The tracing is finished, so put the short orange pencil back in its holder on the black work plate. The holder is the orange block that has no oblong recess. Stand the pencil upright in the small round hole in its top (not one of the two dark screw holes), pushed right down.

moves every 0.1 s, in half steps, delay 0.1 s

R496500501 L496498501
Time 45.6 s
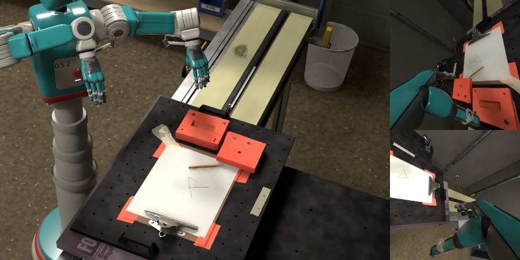C544 R450770569500600500539500408063t510492581i514569582m503570583r492570580l481569568e392742571 L512786606500600500461500592063t510508581i514431582m503430583r492430580l481431568e503781666

Lm500501500
Li499500500m500513499r500507501l500501501
R496498501 Lt500500499i497500499m500529490r500528496l501516505
Li497500498m501536475r501539481l504536497
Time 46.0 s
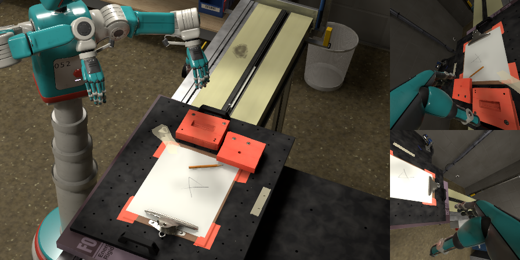C544 R450770569500600500539500408063t510492581i514569582m503570583r492570580l481569568e392742571 L512786606500600500461500592063t510508581i514431582m503434583r492431581l481431568e503781666

Lt500500498i497500498m501527472r502534465l505541479
Lm501512479r501516468l503526470
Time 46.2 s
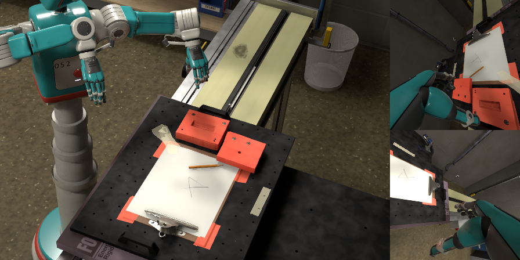C544 R450770569500600500539500408063t510492581i514569582m503570583r492570580l481569568e392742571 L512786606500600500461500592052t510507581i511431582m503459572r492457576l483449572e503781666

Lr501504482l501508476
Lm500501495l500499488
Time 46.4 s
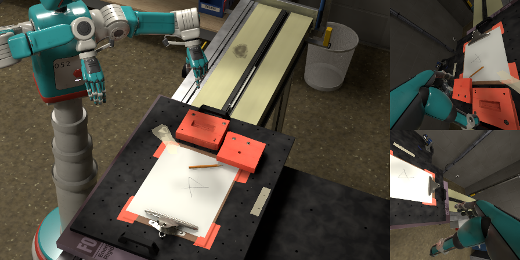C544 R450770569500600500539500408063t510492581i514569582m503570583r492570580l481569568e391742571 L512786606500600500461500592046t510507580i510431580m504471555r493473550l486475552e503781666

Lm500500497l500499496
Lr500500499l500499498
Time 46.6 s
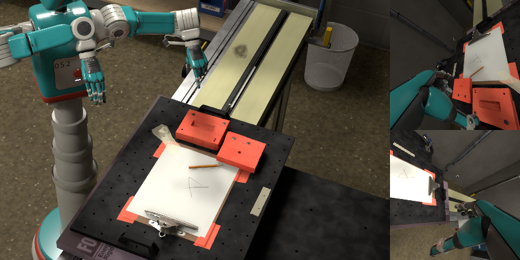C544 R450770569500600500539500408063t510492581i514569582m503570583r492570580l481569568e391742571 L512786606500600500461500592046t510507579i510431580m504471551r493474544l486475541e503781666

Le502506493
hold
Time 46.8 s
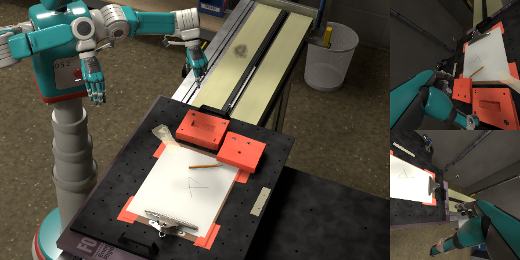C544 R450770569500600500539500408063t510492581i514569582m503570583r492570580l481569568e392742571 L512786606500600500461500592046t510507579i510431580m504471550r494474544l486474540e503781666

L497504497t500497498i500506496e501512491
L499516486500502500500t500489493i500511492
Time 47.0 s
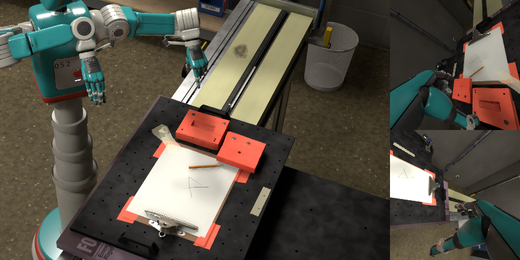C544 R450770569500600500539500408063t510492581i514569582m503570583r492570580l481569568e392742571 L512786606500600500461500592047t510507579i510431580m504471549r493474543l486474540e503782665

L500530472500506500500t500489493i500511493
L500548457500510500500t500490495i501510496e505494490
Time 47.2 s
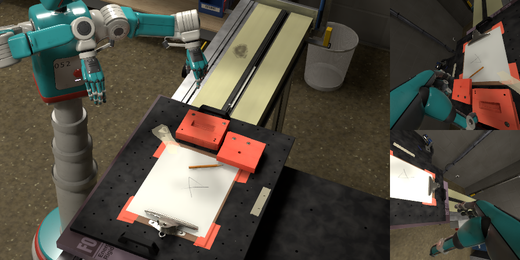C544 R450770569500600500539500408063t510492581i514569582m503570583r492570580l481569568e392742571 L512787605500600500461500592039t510503577i510438577m504471549r493474543l486474540e503783664

L502560445499512498500t500489498i501510499
L503566441499512498500t501489499i501509500e510486477
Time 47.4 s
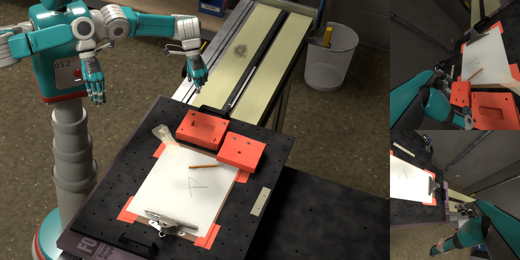C544 R450770569500600500539500408063t510492581i514569582m503570583r492570580l481569568e392742571 L512792600499600500464499593028t510496573i510444573m504471549r493474543l486474540e503783663

L503570443500510500500t500493499i500506499m500500499e506520459
L504576438498512501500t500500499i500504500
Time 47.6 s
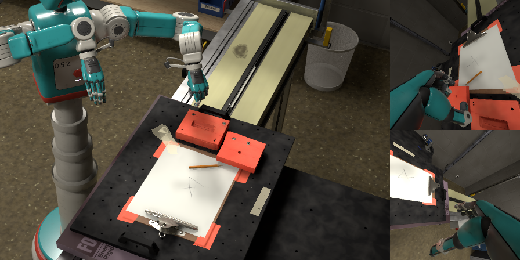C544 R450770569500600500539500408063t510492581i514569582m503570583r492570580l481569568e392742571 L513800593500600501469499595018t510489572i511450573m504471549r493474543l486474540e504781661

L502582435497516499500t500498500i500503499
L501586435499516498500t501490498i503514495m500500499r500500499l501500499
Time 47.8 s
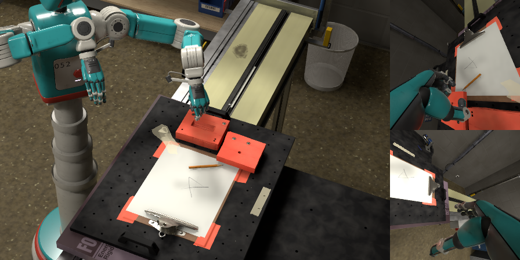C544 R450770569500600500539500408063t510492581i514569582m503570583r492570580l481569568e392742571 L514808587499600500472500596015t510487572i511453572m504471549r493474543l486474540e504786655

L500586440499514498500t500498500i500501500m500500501r500499500l501500500
L499580449499512498500t500494499i500504499m501500500
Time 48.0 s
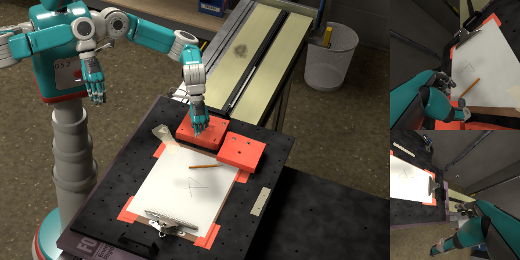C544 R450770569500600500539500408063t510492581i514569582m503570583r492570580l481569568e392742571 L515817580500600500478500598010t511484572i512457571m504471548r493474543l486474539e502793649

L500570461500510500500t500502501i498493503m500500501r500500501
L499552477500506500500
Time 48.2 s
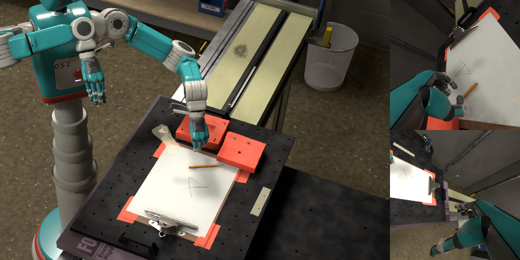C544 R450770569500600500539500408063t510492581i514569582m503570583r492570580l481569568e391742571 L515826574500600500483500599007t511482571i512459571m504471549r494473543l486474539e500797643

L497534488499504498500
L498516494
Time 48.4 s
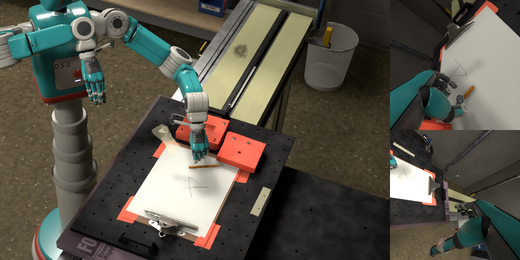C544 R450770569500600500539500408063t510492581i514569582m503570583r492570580l481569568e392742571 L515832571500600500485500599008t511482572i511456573m504471549r494473544l486474540e498799639

Lt500501500
hold
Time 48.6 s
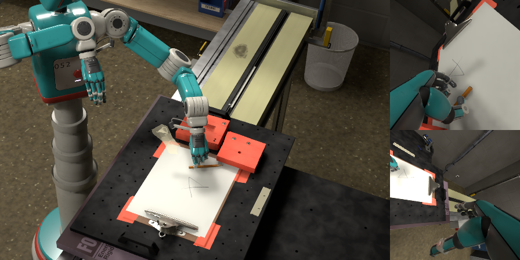C544 R450770569500600500539500408063t510492581i514569582m503570583r492570580l481569568e392742571 L515834570501600500486500599010t511483572i511455573m504471549r494473544l486474540e497800638

hold
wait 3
L493496505
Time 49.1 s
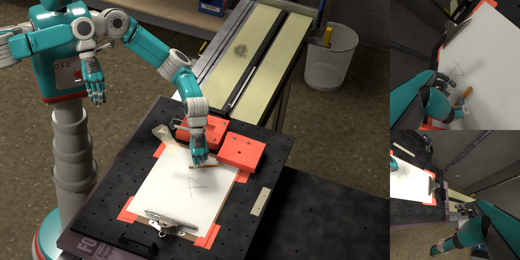C544 R450770569500600500539500408063t510492581i514569582m503570583r492570580l481569568e392742571 L515834570501600500486500599011t511484572i511454573m504471549r494473544l486474540e497800638

hold
hold
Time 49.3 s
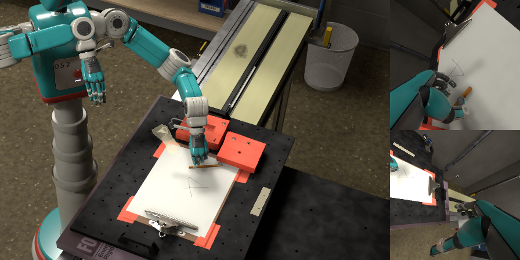C544 R450770569500600500539500408063t510492581i514569582m503570583r492570580l481569568e392742571 L515834570501600500486500599011t511484572i511454573m504471549r494473544l486474540e497800639

hold
L496500501
L496504501
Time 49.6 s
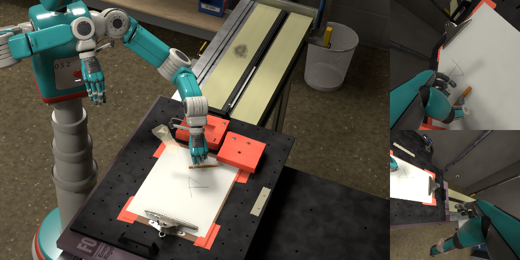C544 R450770569500600500539500408063t510492581i514569582m503570583r492570580l481569568e392742571 L515834570501600500486500599011t511484572i511454573m504471549r494473544l486474540e497800639

L497508503501500502500
L497510503
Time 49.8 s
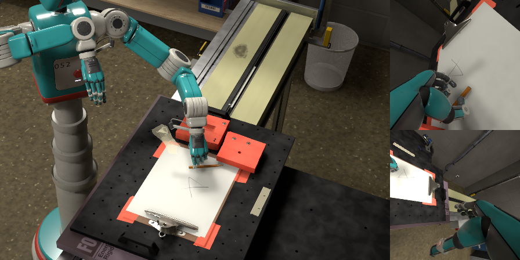C544 R450770569500600500539500408063t510492581i514569582m503570583r492570580l481569568e392742571 L515835570500600500486500599011t511484572i511454573m504471549r494473544l486474540e497801639

L497510503
L496510501
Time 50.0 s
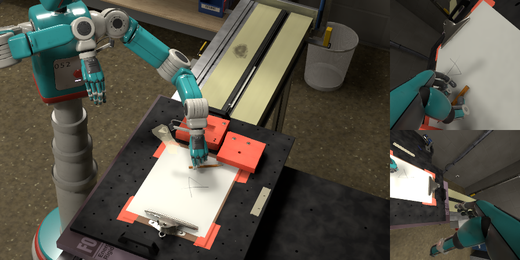C544 R450770569500600500539500408063t510492581i514569582m503570583r492570580l481569568e392742571 L515836570500600500486500599011t511484572i511454573m504471549r494473544l486474540e497801639

L496510501
L496510501
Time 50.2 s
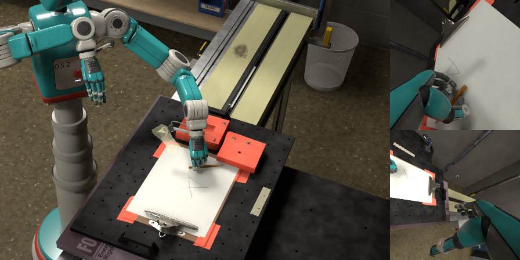C544 R450770569500600500539500408063t510492581i514569582m503570583r492570580l481569568e392742571 L515838570500600500486500599011t511484572i511454573m504471549r494473544l486474540e497801639

L497508503
L497508503
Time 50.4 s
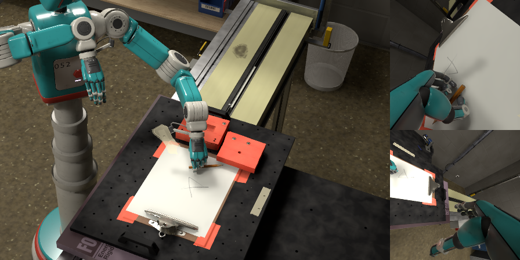C544 R450770569500600500539500408063t510492581i514569582m503570583r492570580l481569568e392742571 L515839570500600500486500599011t511484572i511454573m504471549r494473544l486474540e496802638

L496508501
L496508501
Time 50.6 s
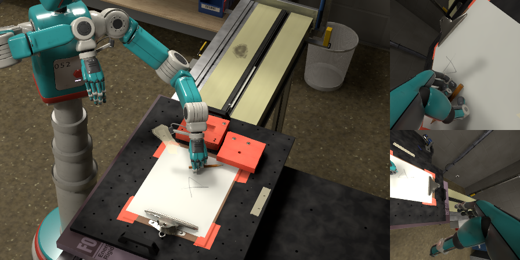C544 R450770569500600500539500408063t510492581i514569582m503570583r492570580l481569568e392742571 L515840570500600500486500599011t511484572i511455573m504471549r494473544l486474540e496802638

L497496503
hold
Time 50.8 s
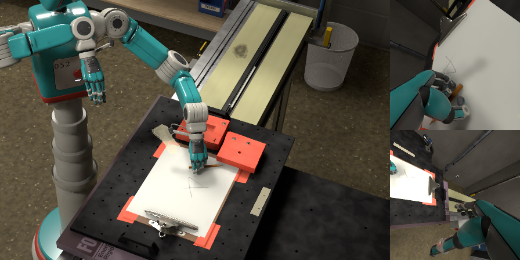C544 R450770569500600500539500408063t510492581i514569582m503570583r492570580l481569568e392742571 L515840570500600500486500599011t511484572i511455572m504471549r494473544l486474540e496802638

L498498501
hold
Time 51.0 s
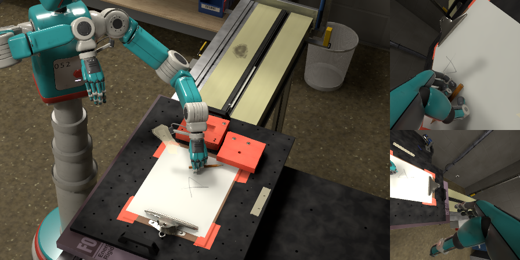C544 R450770569500600500539500408063t510492581i514569582m503570583r492570580l481569568e392742571 L515840570500600500486500599011t511484572i511454573m504471549r494473544l486474540e496802638

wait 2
Lt500495500i500505500
hold
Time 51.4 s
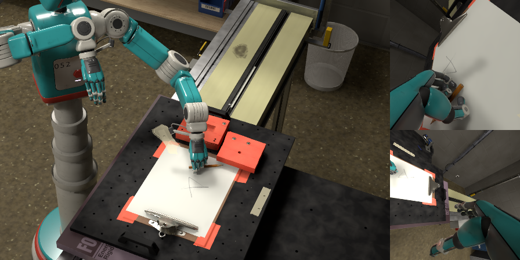C544 R450770569500600500539500408063t510492581i514569582m503570583r492570580l481569568e392742571 L515840570500600500486500599011t511484572i511455573m504471549r494473544l486474540e496802638

hold
Li501505500
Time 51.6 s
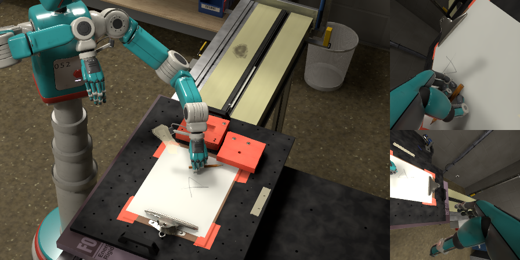C544 R450770569500600500539500408063t510492581i514569582m503570583r492570580l481569568e392742571 L515840570500600500486500599006t511480572i511457573m504471549r494473544l486474540e496802638

Li501505500
Lt501499500i501505500
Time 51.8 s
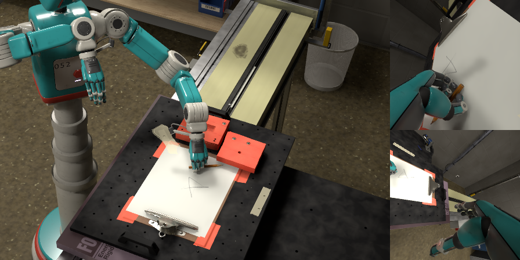C544 R450770569500600500539500408063t510492581i514569582m503570583r492570580l481569568e392742571 L515840570500600500486500599003t511479572i512459573m504471549r494473544l486474540e496802638

Lt500503500i500506499
Li500505499
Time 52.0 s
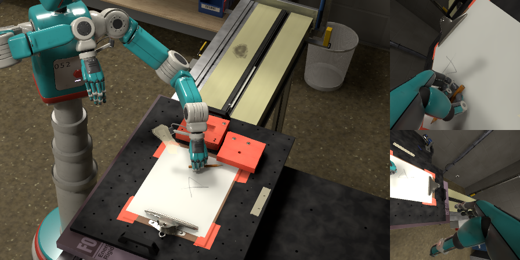C544 R450770569500600500539500408063t510492581i514569582m503570583r492570580l481569568e392742571 L515840570500600500486500599002t511478572i512462573m504471549r494473544l486474540e496802638

Lt500503500i501505499
Li501505499
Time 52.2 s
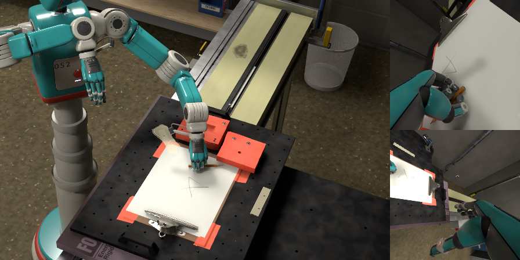C544 R450770569500600500539500408063t510492581i514569582m503570583r492570580l481569568e392742571 L515840570500600500486500599003t511481572i512465573m504471549r494473544l486474540e496802638

L496500501
Lt500494499i500502499r500500499
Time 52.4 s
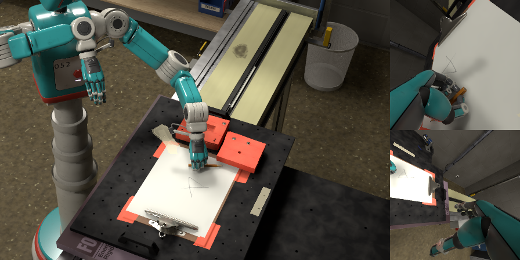C544 R450770569500600500539500408063t510492581i514569582m503570583r492570580l481569568e392742571 L515840570500600500486500599003t511482572i513467573m504471549r494473544l486474540e496802638

Lt501490497i501504497m500500498r500500498l500500498
hold
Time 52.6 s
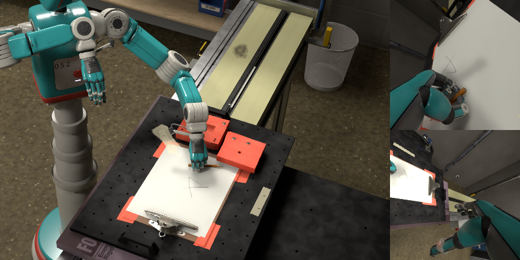C544 R450770569500600500539500408063t510492581i514569582m503570583r492570580l481569568e392742571 L515840570500600500486500599002t511481572i513467573m504471549r494473543l486474539e496802638

Lt501492498r500500498
Lm500500498r500500498l500500498
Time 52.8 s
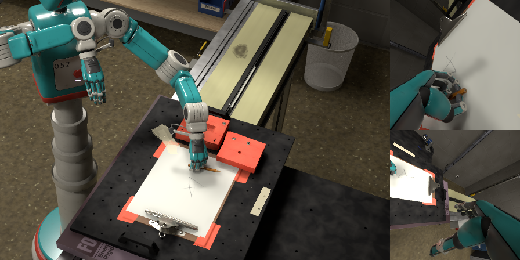C544 R450770569500600500539500408063t510492581i514569582m503570583r492570580l481569568e392742571 L515840570500600500486500599000t510479572i516467572m504471547r494474542l486474538e496802638

hold
Li497504498m500500498r500500498
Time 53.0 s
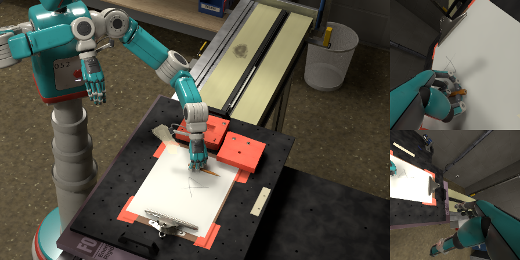C544 R450770569500600500539500408063t510492581i514569582m503570583r492570580l481569568e392742571 L515840570500600500486500599000t510478572i516467572m504471546r494474541l486474537e496802638

hold
Lm500500498r500500498l500500498
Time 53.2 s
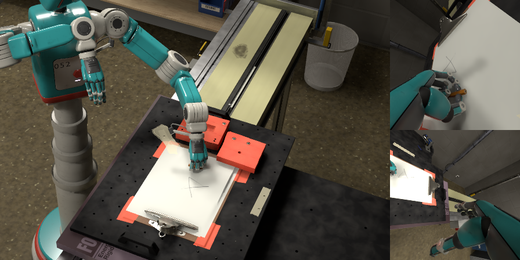C544 R450770569500600500539500408063t510492581i514569582m503570583r492570580l481569568e392742571 L515840570500600500486500599000t509478572i514466573m504471545r494474540l486474536e496802638

hold
L496496501
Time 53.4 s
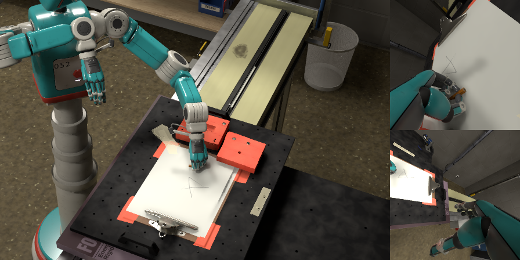C544 R450770569500600500539500408063t510492581i514569582m503570583r492570580l481569568e392742571 L515840570500600500486500599000t509478572i512466573m504471544r494474539l486474535e496802638

L496490501
L496484501
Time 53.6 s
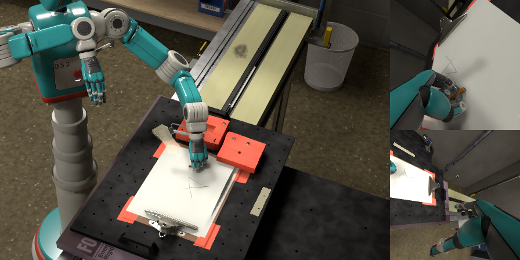C544 R450770569500600500539500408063t510492581i514569582m503570583r492570580l481569568e392742571 L515839570500600500486499599000t510478572i512466574m504471544r494474538l486474534e496802638

L497478503
L497472503
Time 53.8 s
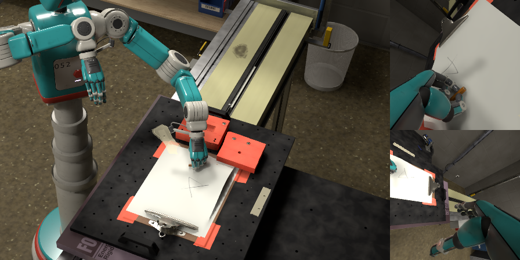C544 R450770569500600500539500408063t510492581i514569582m503570583r492570580l481569568e392742571 L515838570500600501486499599000t510478572i512466574m504471544r494474538l486474534e496802638

L497470503
L499470503496498501500
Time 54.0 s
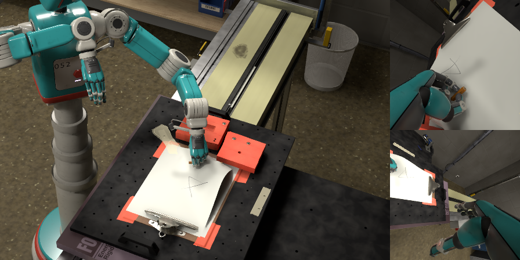C544 R450770569500600500539500408063t510492581i514569582m503570583r492570580l481569568e392742571 L515835570500600500486499599000t510478572i512466574m504471544r494474538l486474534e497801639

L501474504492494507500
L506478504486490514500
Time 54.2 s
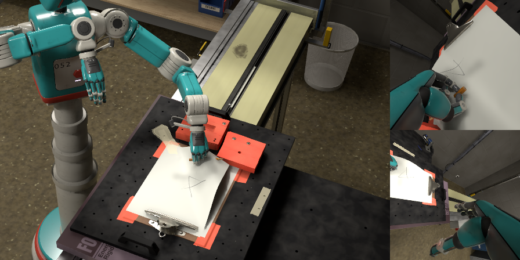C544 R450770569500600500539500408063t510492581i514569582m503570583r492570580l481569568e392742571 L515832570498600499485501599000t510478572i512466574m504471544r494474538l486474534e498800639

L511478506481486518500i501507496m500500499r500499500l500499500
L514476509478482521500
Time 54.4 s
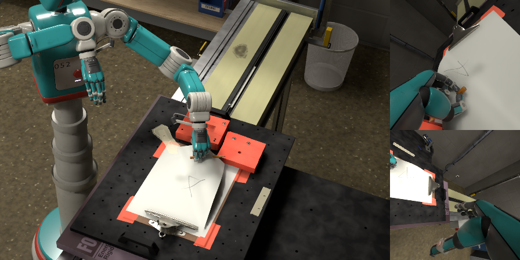C544 R450770569500600500539500408063t510492581i514569582m503570583r492570580l481569568e392742571 L516830570493599493481506598000t511478572i512466574m504471544r494474538l486474534e498800640

L517472511477480524500
L520472512475482525500
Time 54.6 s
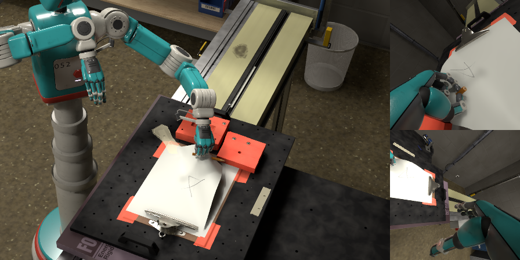C544 R450770569500600500539500408063t510492581i514569582m503570583r492570580l481569568e392742571 L518827571485598484473512596000t511478573i515466574m504471543r494473538l486473534e498800643

L521472511475482525500
L521474511477482524500t501492496r499499500
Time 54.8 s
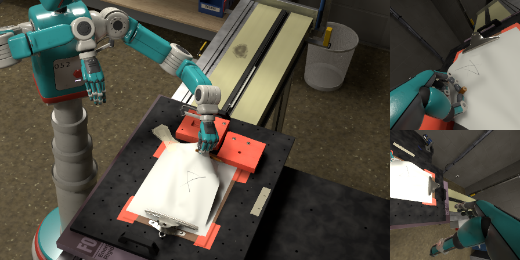C544 R450770569500600500539500408063t510492581i514569582m503570583r492570580l481569568e392742571 L520825572478594474466518592000t511477572i514469572m504471543r494473538l486473534e498800645

L521476511477480524500t501494498i500504498
L522474513477480524500
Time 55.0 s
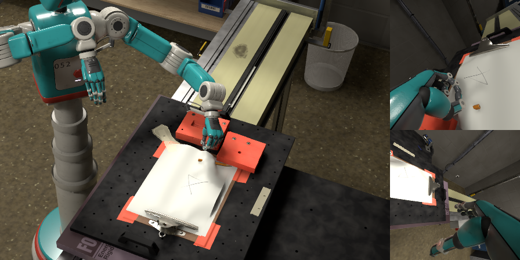C544 R450770569500600500539500408063t510492581i514569582m503570583r492570580l481569568e392742571 L523822573471589465458522588000t511476571i514470572m504471543r493472538l486473534e498800646

L515482511483486517500i500504497
L507492506492494507500t501494498i501504497
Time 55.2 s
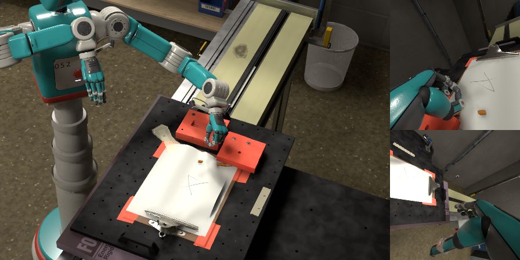C544 R450770569500600500539500408063t510492581i514569582m503570583r492570580l481569568e392742571 L525819573467583455450524583000t511475572i513469572m504471543r493472538l486473534e498800648

hold
Li501504497
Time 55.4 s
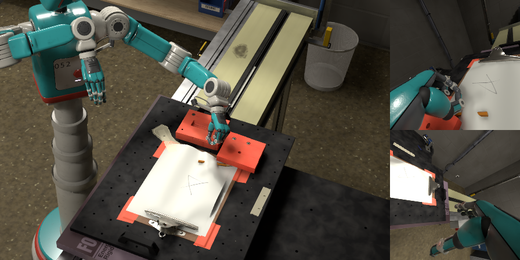C544 R450770569500600500539500408063t510492581i514569582m503570583r492570580l481569568e392742571 L526819574466582453448525582000t511475572i513469572m504471543r493472538l486473534e498801648

Lt501497498i500502498
L494502502503504497500t501499499i500499499m500500501r500500501l500500501
L492506501506508493500t501504500i499492500m500501502l501501502
